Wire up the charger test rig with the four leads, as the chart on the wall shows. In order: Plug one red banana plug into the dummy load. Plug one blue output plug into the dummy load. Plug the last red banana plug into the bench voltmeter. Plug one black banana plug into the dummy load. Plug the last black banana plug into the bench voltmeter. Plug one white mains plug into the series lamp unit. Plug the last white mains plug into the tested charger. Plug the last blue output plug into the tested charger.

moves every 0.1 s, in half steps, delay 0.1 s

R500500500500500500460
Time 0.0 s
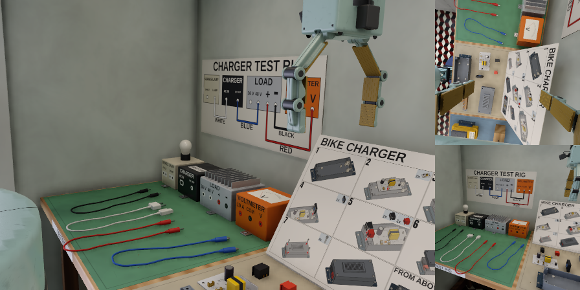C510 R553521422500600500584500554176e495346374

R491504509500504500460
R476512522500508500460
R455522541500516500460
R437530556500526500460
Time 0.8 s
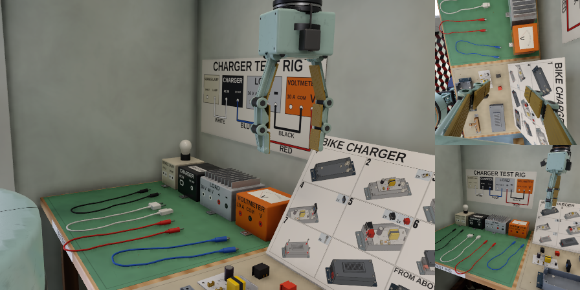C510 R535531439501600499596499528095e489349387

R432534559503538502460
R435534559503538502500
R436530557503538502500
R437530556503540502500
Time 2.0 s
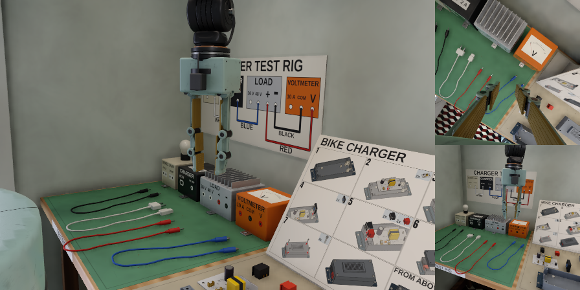C510 R494550475501600499584499446048e471363419

R432540562502538501500
R431546564503538500500
R431558561504536501500
R436568557503536502500
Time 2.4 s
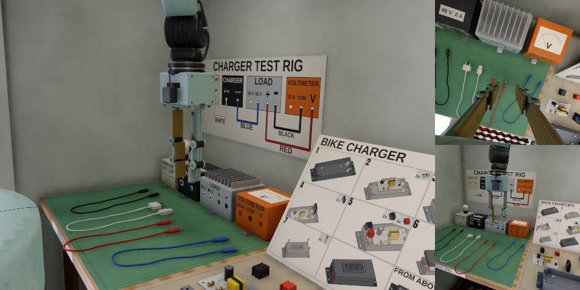C510 R480559487501600498565498424048e463371430

R449574547503528502500
R465576534503520502500
R481564516504510501500
R495550506504504501500
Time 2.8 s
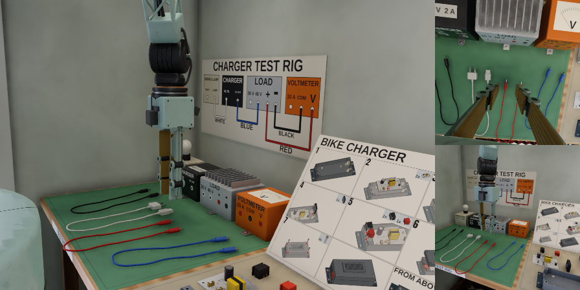C510 R470574496501600498550498413048e457384443

R500530500
hold
hold
R500498500502500501500
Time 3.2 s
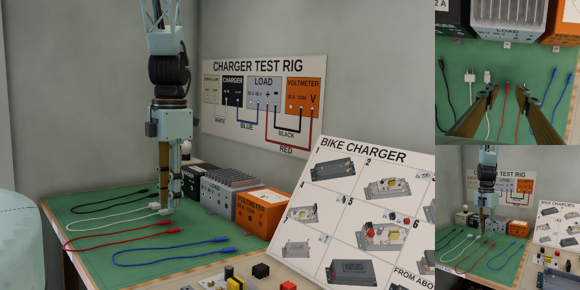C510 R470580496500600499549499413048e458389447

hold
hold
hold
R490512493500500500476
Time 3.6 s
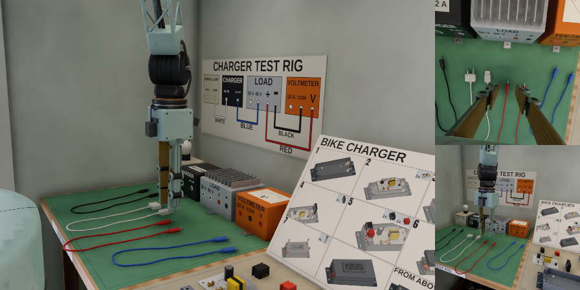C510 R470580496500600500549500413048e458389447

R479526487
R478544486
R483550490
R489544495
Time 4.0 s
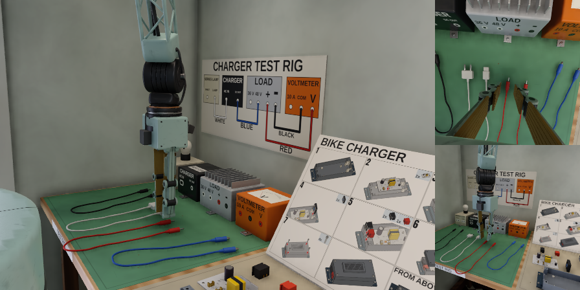C510 R466586494500600500549500413033e456392449

R494530498
R498516499
hold
hold
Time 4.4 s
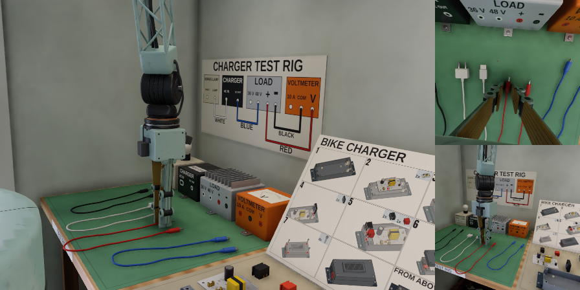C510 R465592494500600500549500413024e456397453

R500500500500502500500
hold
hold
R502500501500500500476
hold
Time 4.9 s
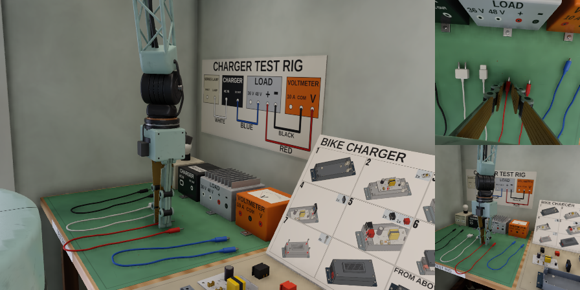C510 R465592494500600500548500412024e456397453

hold
hold
hold
hold
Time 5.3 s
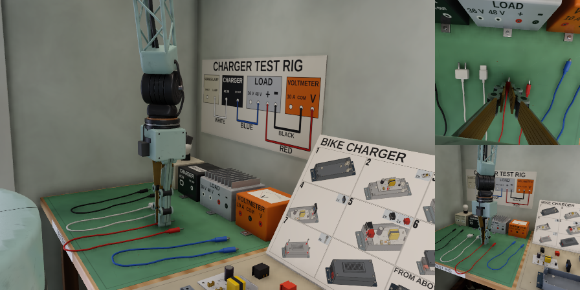C510 R466592494500600500548500412010e456397453

R500496500
R500480500
R508462503500498500500
R531454515500496500500
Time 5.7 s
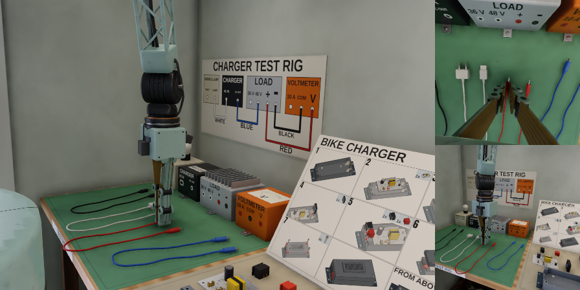C510 R466590494500600500548500412010e456396452

R559458528500494500500
R582472540499494502500
R591484545500494500500
R587498544
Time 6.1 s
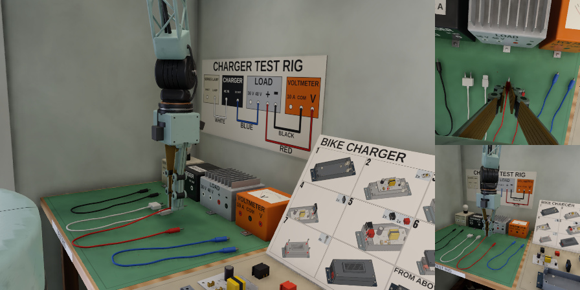C510 R476582499500600500552500414010e462392448

R574504537501496498500
R554510527
R534514518
R516508509
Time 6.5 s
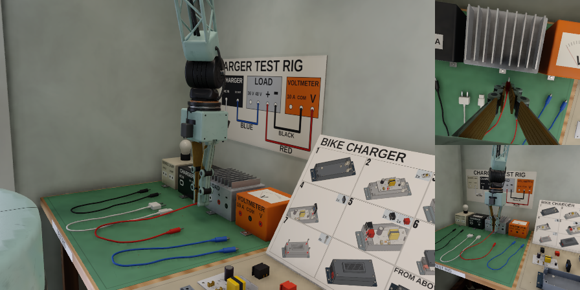C510 R492582507498600499554500416010e472398449

R505504504
hold
R498500499501500498500
hold
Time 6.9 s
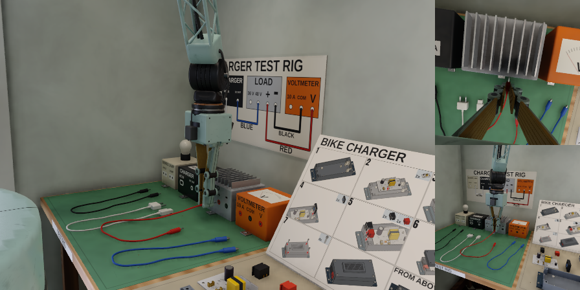C510 R494583508500600500554500416010e473399449

hold
hold
R503502502
R509500504
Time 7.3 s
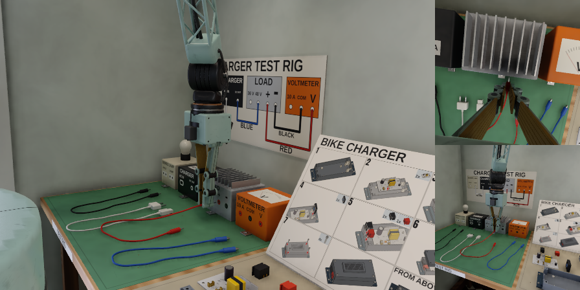C510 R494583508500600500554500416010e473398449

R512500507
R512500507
R511500508
R513500509
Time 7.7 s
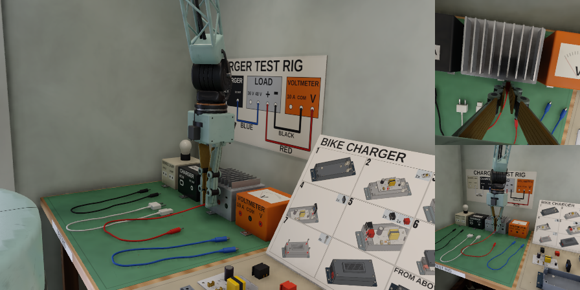C510 R496583509500600500554500416010e474399449

R516500509
R517500510
R519500511
R521500513
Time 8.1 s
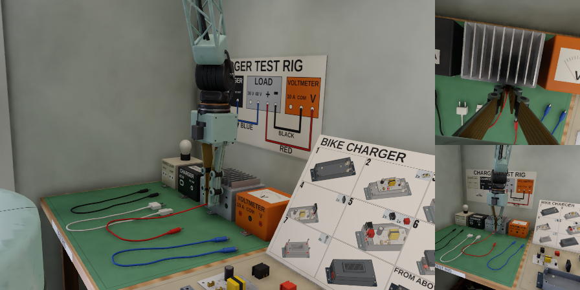C510 R498583511499600500554500416010e475401450

R516500509
R513500509
R505500504
R498500499
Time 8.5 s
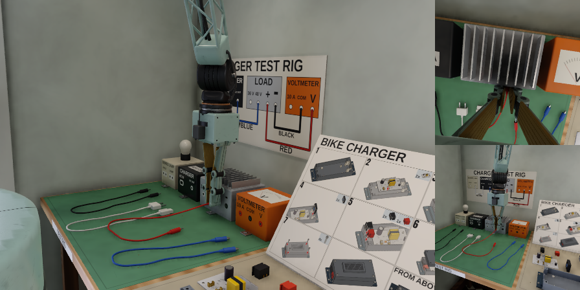C510 R498583511499600499554500416010e476401450

R497500498
hold
hold
R500500497500500500526
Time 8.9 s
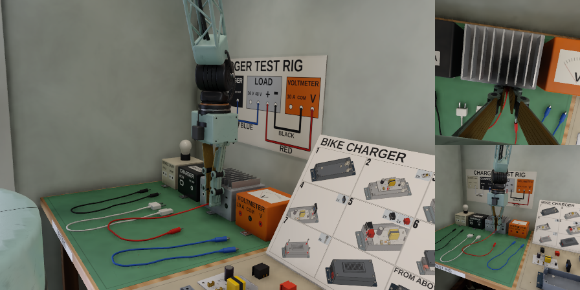C510 R498583511500600500554500416010e476400449

R500500497500500500500
hold
hold
hold
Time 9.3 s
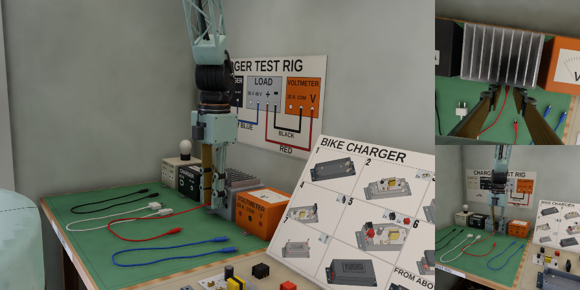C510 R498583511500600500554500416036e475400449

hold
R500490500
R497472498
R499462482500502500500
R504462454500506500500
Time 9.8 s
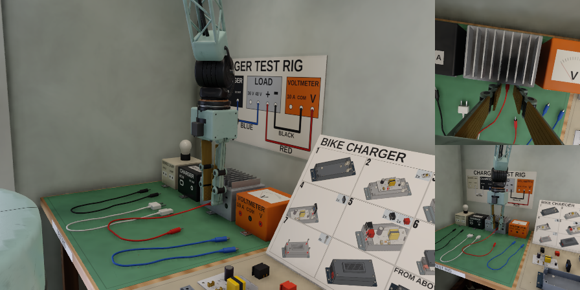C510 R498580510500600500554500416036e475398448

R513478428499512502500
R521494411499516502500
R525510402497520500500
R524514399497522500500
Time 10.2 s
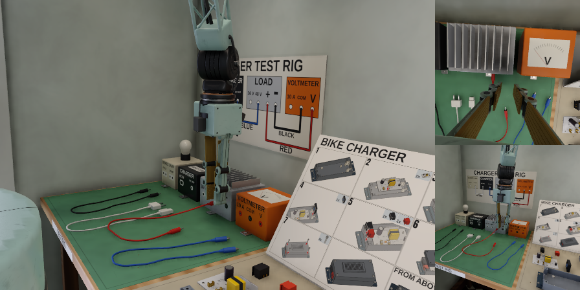C510 R501576495500600501546501411036e477390441

R524512406497522500500
R521512417497518500500
R516510435497512500500
R511506451496508499500
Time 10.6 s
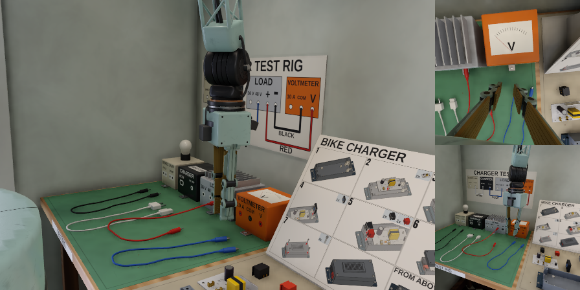C510 R506579475500600502532502405036e486385434

R506504472
R503502490
hold
hold
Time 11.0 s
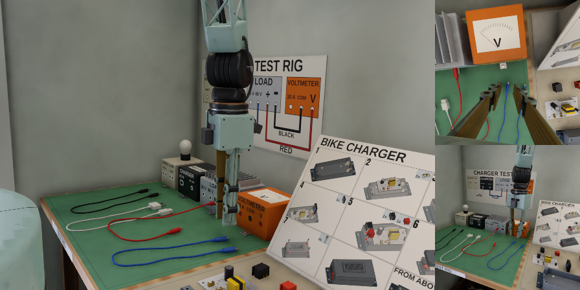C510 R507580471500600500531500405036e487385433

hold
R500500500500500500500
hold
hold
R489514495500500500488
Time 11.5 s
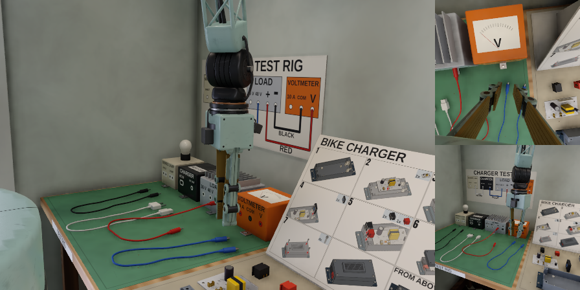C510 R507579471500600500531500405036e487385433

R480528490
R475544489
R480550493500498500500
R488544496
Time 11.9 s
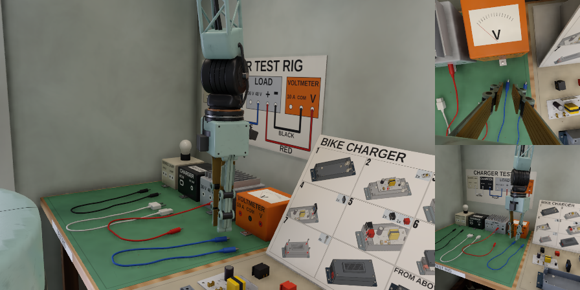C510 R504585469500600500531500405023e487388436

R497530498
R500514500
hold
hold
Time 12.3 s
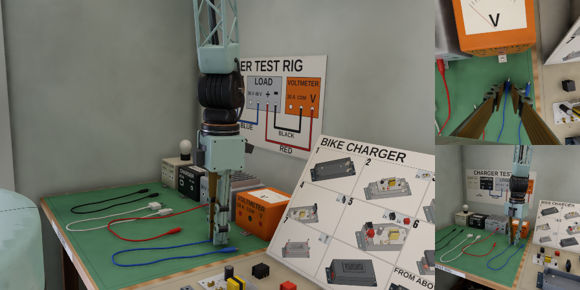C510 R502592469500600500532500405024e487394440

hold
hold
R500500500500500500476
hold
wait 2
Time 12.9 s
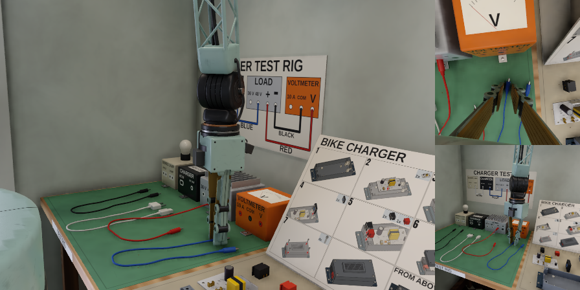C510 R502592469500600500532500405019e487394440

hold
hold
R500496500
R500482500
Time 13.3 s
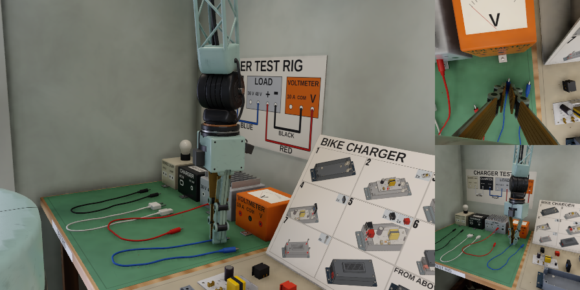C510 R502592469500600500532500405010e487394440

R499464502
R497442510500496500500
R491432526500494500500
R479448552499490502500
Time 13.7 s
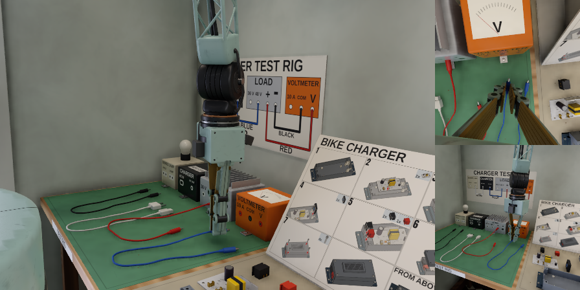C510 R502585470500600501532501405010e485388436

R469476579497486500500
R465496596497484500500
R464500597500484500500
R465502596504484501500
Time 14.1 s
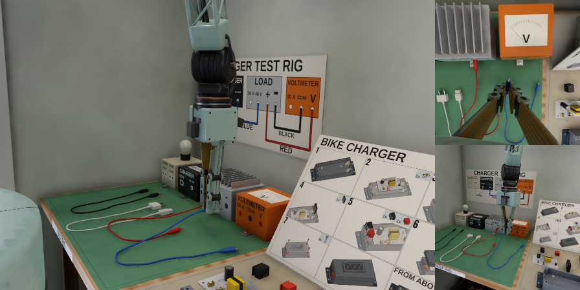C510 R496577484500600498541498409010e477386439

R464504597506484502500
R464502597504486501500
R467502592504488501500
R481514580504492501500
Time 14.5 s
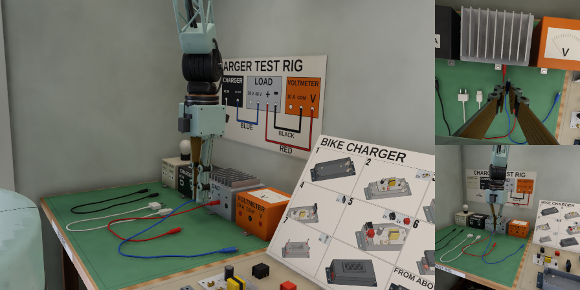C510 R489577504500600498551498414010e469393446

R497524562504496501500
R509530539
R513524519
R511514505
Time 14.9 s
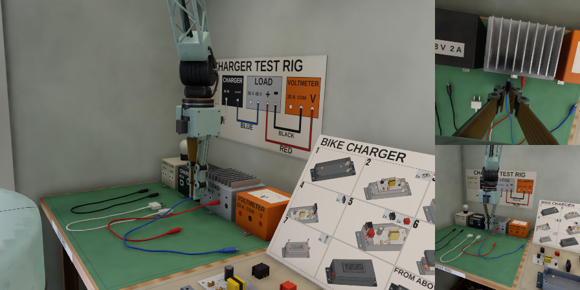C510 R487581518500600498554498416010e467401453

hold
hold
hold
hold
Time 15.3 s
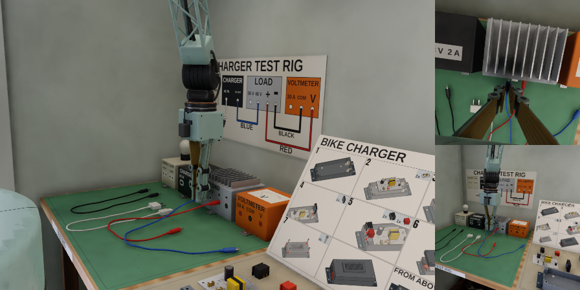C510 R488583518500600500554500416010e468402453

R503500502
R506500505
R508500506
R511500505
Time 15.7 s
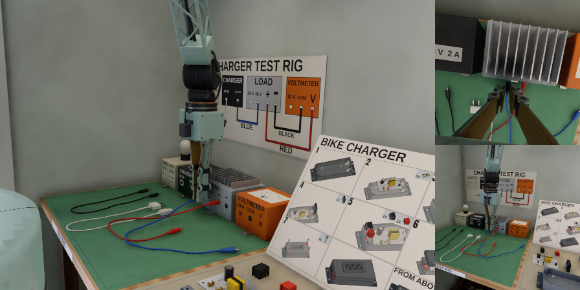C510 R489583519500600500554500416010e469402453

R514500508
R516502509
R518502513
R521500513
